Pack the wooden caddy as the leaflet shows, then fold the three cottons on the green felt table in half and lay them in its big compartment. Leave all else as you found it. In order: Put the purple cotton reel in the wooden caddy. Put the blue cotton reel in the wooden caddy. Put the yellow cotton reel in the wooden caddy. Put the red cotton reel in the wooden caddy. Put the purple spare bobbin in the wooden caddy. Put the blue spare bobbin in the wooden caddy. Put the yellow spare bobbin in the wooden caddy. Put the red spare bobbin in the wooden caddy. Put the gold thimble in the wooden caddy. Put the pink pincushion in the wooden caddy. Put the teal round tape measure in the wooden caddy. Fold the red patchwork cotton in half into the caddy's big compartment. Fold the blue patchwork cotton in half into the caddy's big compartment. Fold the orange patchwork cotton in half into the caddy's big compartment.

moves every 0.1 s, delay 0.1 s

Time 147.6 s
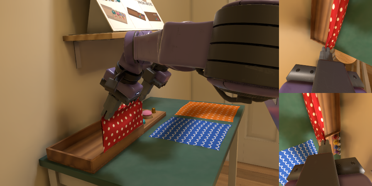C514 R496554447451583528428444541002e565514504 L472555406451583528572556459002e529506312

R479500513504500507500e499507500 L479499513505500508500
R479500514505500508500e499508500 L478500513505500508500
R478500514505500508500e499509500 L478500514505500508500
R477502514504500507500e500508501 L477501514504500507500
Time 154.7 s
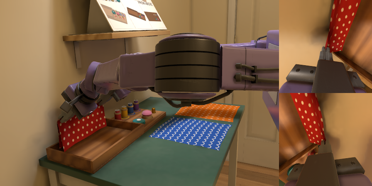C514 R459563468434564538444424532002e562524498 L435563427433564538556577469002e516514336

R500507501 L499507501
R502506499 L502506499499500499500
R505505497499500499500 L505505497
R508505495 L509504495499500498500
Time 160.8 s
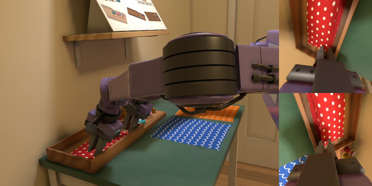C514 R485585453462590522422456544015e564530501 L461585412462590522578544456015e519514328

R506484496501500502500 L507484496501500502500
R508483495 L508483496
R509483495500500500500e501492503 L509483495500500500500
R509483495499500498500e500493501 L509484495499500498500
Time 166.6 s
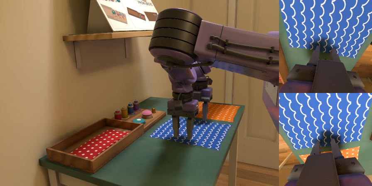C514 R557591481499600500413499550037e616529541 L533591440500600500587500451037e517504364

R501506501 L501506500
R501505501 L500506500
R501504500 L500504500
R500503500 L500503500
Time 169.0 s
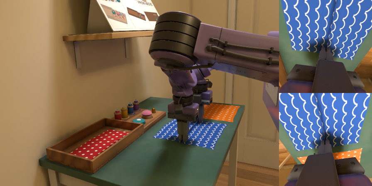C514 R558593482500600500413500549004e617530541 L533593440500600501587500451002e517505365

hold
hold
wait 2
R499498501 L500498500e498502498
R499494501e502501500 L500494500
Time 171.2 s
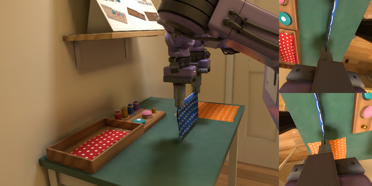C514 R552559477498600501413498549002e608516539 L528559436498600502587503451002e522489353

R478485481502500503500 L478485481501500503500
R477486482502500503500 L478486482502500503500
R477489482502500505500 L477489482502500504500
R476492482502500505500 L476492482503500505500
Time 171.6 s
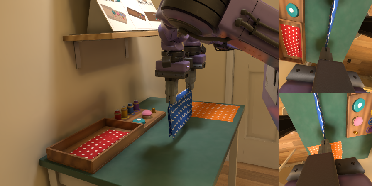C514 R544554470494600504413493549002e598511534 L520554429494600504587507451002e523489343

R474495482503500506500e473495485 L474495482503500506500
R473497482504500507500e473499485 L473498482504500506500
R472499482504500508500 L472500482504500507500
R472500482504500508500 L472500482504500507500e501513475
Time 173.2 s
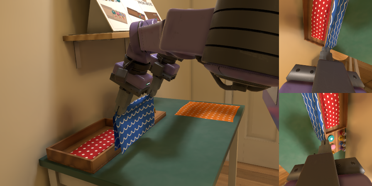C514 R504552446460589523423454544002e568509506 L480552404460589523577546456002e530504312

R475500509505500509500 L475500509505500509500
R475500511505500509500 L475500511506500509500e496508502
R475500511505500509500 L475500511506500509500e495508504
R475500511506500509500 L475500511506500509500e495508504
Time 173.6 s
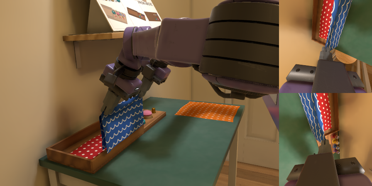C514 R495552449451582528429443541002e566512505 L471552408451582529571557459002e528506313

R475500511506500509500 L475500511506500509500
R475501512505500509500 L475500512506500509500
R474502514504500509500e498510499 L474502514505500508500
R474503515504499508500e498510499 L474503515504500507500
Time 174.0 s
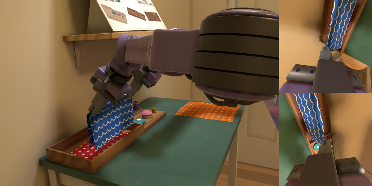C514 R485552453442574534436433537002e565514504 L461552412442574534565567463002e526508316

R474504516504499506500e499510500 L474504515504500507500
R474504515504500506500e499508499 L475504515504500506500
R476504514503500506500e499508499 L476504515503500506500
R477504513503500505500e499505498 L477504514503500505500
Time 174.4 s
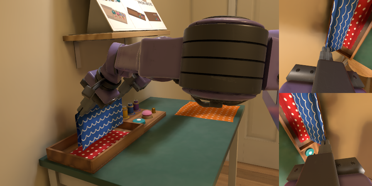C514 R476554458437568537441427534002e564518503 L452554417437568537559573466002e523510321

R479505513502500504500e498506497 L479504513503500505500
R480504513502500503500e499505498 L480504512
R483505511e498506497 L482505511
R484505510 L484505510
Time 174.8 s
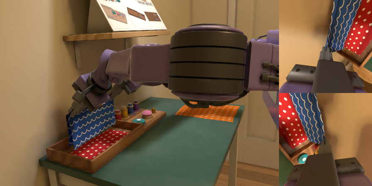C514 R468556463434565538444424532002e564520501 L444556421434565539556576468002e520511327

R486506509500500501500 L486506509
R487505508 L487505508
R488505507 L488505507
R489504507 L489504506
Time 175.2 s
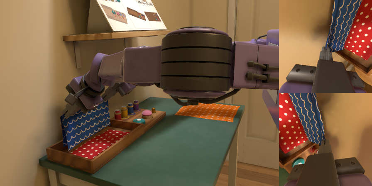C514 R463558466434564538444423532002e563521500 L439558424434565539556576468002e518512332

R490504506 L490504506
R492503505 L492503505e497507508
R493503504 L493503505e498507506
R495502503 L494502504e498505506
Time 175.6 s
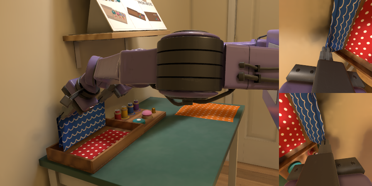C514 R460559468434564538444423532002e562522498 L436559426434565538556576468002e517513335

R496501502 Le499501504
R497501502 L497500502
L499500501500500501500
hold
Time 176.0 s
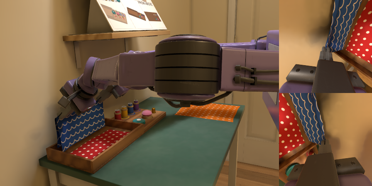C514 R458560469434564538444423532002e562522498 L434560427434564539556577468002e516514336

hold
L500500500
hold
hold
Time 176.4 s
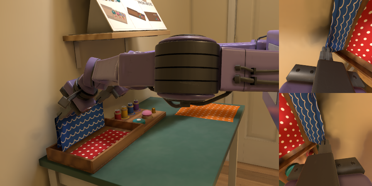C514 R458560469433564538444423532002e562522498 L434560427434564538556577468002e516514336

hold
R500501500 L500501500
R500503500 L500503500
R499505501 L499506500
R499507500 L500507500
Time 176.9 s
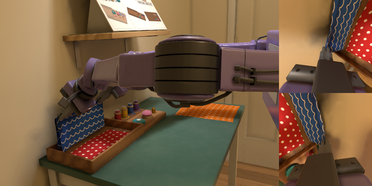C514 R458561469433564538444423532002e562522498 L434561427434564538556577468002e516514337

R502507499 L502507499
R505507497499500499500 L505507498500500499500
R508506496499500498500 L508506496499500498500
R510506495499500497500e502506503 L510505494499500497500
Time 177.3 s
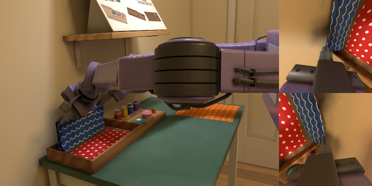C514 R459563468434565538444424533002e562523498 L435564427434565538556576468002e516515336

R510507494499500497500e502506503 L510505494498500497500
R510507494499500498500 L509507494
R509508494499500498500 L509508494498500498500
R509508495498500498500 L509508494499500498500
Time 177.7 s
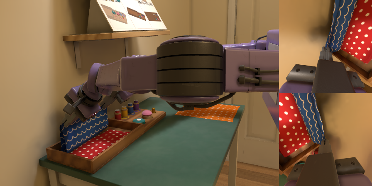C514 R463566466436568537441426533002e563524499 L439566424436568537559574466002e517514333

R509508495498500497500 L509508495499500497500
R509508495 L508508495
R508507495499500498500 L507507496499500498500
R506507496 L506506496
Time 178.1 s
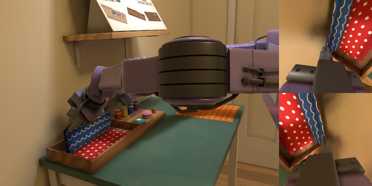C514 R466569464438570535439429535002e563525500 L442569423438570536561572466002e517515332

R505505497499500498500 L506505497499500499500
R505505497 L506505497499500499500
R505504498 L504504497499500499500
R504503498 L503503498499500499500
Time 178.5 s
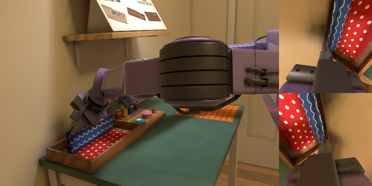C514 R468571463439571535438430535002e563525500 L444571422439571535562570465002e518515331

R502502499 L502502499
hold
hold
hold
hold
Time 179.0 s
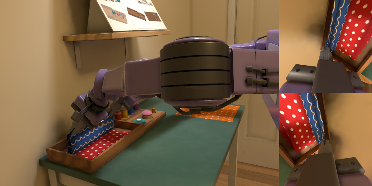C514 R469571463439571535438430535002e563526501 L444571421440572535562570464002e518515330

R502501499499500499500 L502501499500500499500
R504503498499500498500 L504503498
R506505497498500498500 L506505496499500498500
R507507496498500497500 L507507495498500497500e501504496
R509509495498500497500 L509509494497500496500
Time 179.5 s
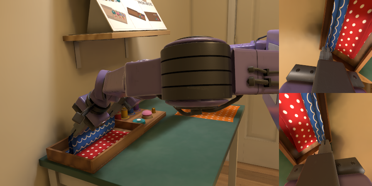C514 R470573462441574533436432537002e563526501 L446573420441573534564568464002e518515329

R510510494498500496500e500506500 L510511494497500496500
R512512493498500495500e502507502 L512511494497500496500
R513512492497500495500 L512512493497500495500
R512512492497500495500 L512512492497500495500
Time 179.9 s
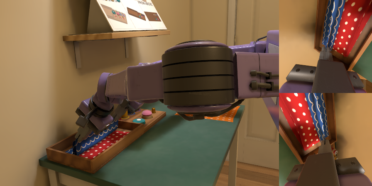C514 R474577459445578531432437538002e564528501 L450577418446578532567563461002e519516328

R511511493497500495500 L511511492497500495500
R510510494497500495500 L511510494497500495500
R510509494497500495500 L510508495497500495500
R509508495497500495500 L509508495497500495500
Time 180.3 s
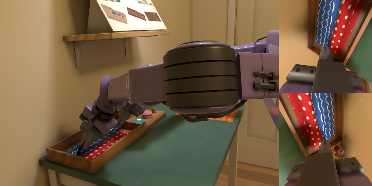C514 R478581457450582528429443540002e564529502 L454581416451582529571557459002e519516327

R509507495497500495500 L509507495497500495500
R508506495497500496500 L508507495497500496500
R507506496498500496500e501506500 L507506496498500496500
R506505497498500497500 L506506496498500497500
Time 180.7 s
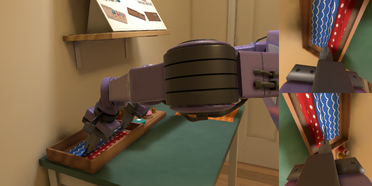C514 R481584455455586526426448542002e564530502 L457584414455586526574552457002e519516327

R506505497498500497500 L506505497498500497500
R505504497498500497500 L505504497498500497500
R504504497 L504503498
R503503498499500498500 L503502498499500498500
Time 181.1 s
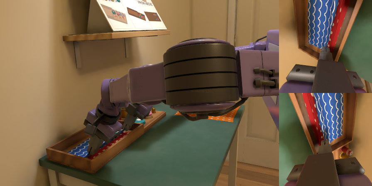C514 R483585454458588524424452543002e564531502 L459585413458588524576548456002e519515327

L503502499
R502501499 L502501499
hold
hold
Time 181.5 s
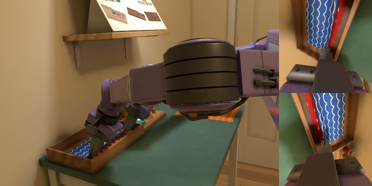C514 R484586454459588523423453543002e564531502 L460586412459588524577547456002e519515327

hold
R500500500500500500513 L500500500500500500513
hold
hold
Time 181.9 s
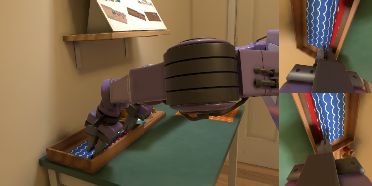C514 R484586454459588523423453543015e564531502 L460586412459588524577547456015e519515327

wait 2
R501498500 L501498500
R502496499 L502497499
R503494499 L503494498
R503493498 L504493498
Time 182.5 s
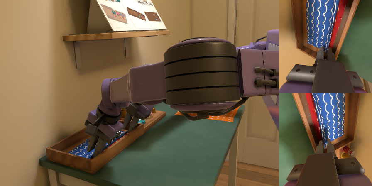C514 R484585454459588523423453543015e564530502 L460585412459588524576547456015e519515326

R504491498 L504490497e502500495
R505489497501500501509 L505489497500500501509
R507486496501500502500 L506486496501500502500
R508485495 L508485496
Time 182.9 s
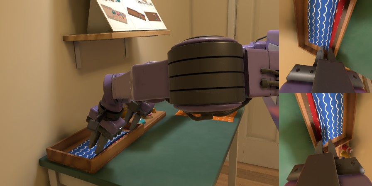C514 R486581453458588524424452543024e564528503 L462581411458588524576548456024e520514324

R508484495e500493501 L508484495
R508485495499500498500e501494502 L509486495499500498500
R508486495498500496500e499494499 L508486495498500497500
R508488496498500496500 L508488496497500495500
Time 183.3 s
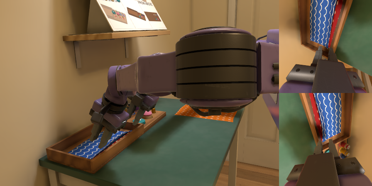C514 R489576451459588523423453544024e565525503 L465576409459588524576547456024e522512321

R507488496498500496500 L507488496497500496500
R507490497498500496500 L506490496498500496500
R506490497498501496500 L506491497498500497500
R505491497498501497500 L505491497498500497500
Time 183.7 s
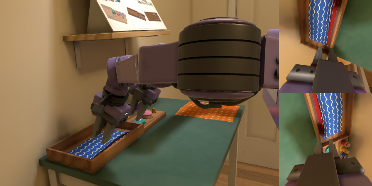C514 R492572450464591521421458545024e565523503 L468572408463591521579542455024e523509321

R504492497498500497500 L505492498498500497500
R504494498 L504494498499500497500
R503495498499500498500 L503495498499500498500
R503496498499500498500 L502496498499500498500
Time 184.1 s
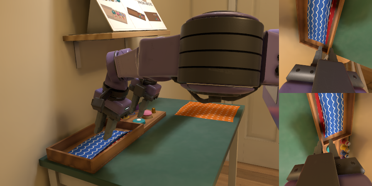C514 R493569449466592519420461546024e565521503 L469569407467592520580539454024e523508321

L501497499
hold
hold
hold
B500500495
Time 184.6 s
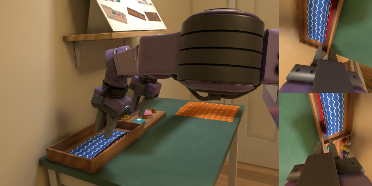C514 R494568448467593519419462546024e564520503 L470568407468593519580538454024e523507321

B500500481
R500500501 B500500462
R501500503 L501500502 B500500448
L501499503 B500500443
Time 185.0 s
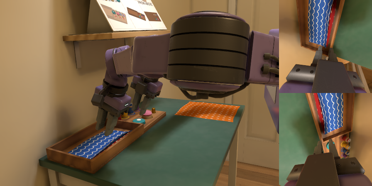C514 R497568457469593521423462551024e574520508 L470568418469593522577538448024e516507331

L501499502 B500500448
B500500461
L500500498 B500500481
R499499498 Le500504499
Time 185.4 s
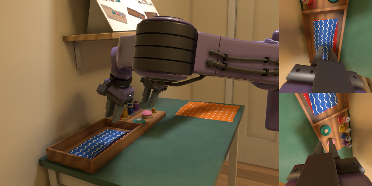C514 R506568475472593525431463562024e587520514 L474568439472593525569537438024e507507345

R499500498 L499500497
hold
hold
hold
